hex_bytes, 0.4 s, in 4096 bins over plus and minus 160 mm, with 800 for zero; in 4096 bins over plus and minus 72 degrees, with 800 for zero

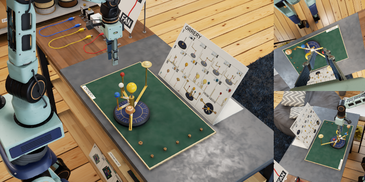R -97 949 1237, 1 100 0, -43 0 90, 34. Base. Camera 1242, 0 68 74, 100 -1 0

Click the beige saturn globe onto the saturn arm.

done
